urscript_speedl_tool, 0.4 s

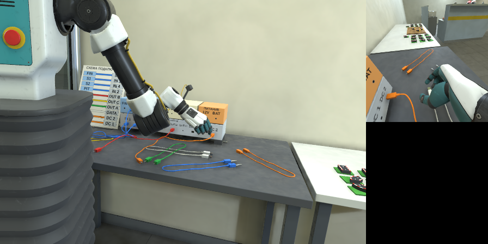R 117 294 1111, 41 81 42, 71 0 -70, 16, tips 15 25 124, 15 69 125, 6 43 74, -10 40 66, -22 39 60. Base. Camera 395, 1 23 97, 100 -6 0

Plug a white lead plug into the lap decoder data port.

speedl(in_tool([-0.133, 0.012, 0.010, -0.35, 0.08, 0.47]), a=5)
rq_move(212)
set_thumb([0.000, 0.000, 0.000])
set_index([0.000, 0.000, 0.000])
set_middle([0.000, 0.000, 0.000])
set_ring([0.000, 0.000, 0.000])
set_little([0.000, 0.000, 0.000])
set_base([0.000, 0.000, 0.000])
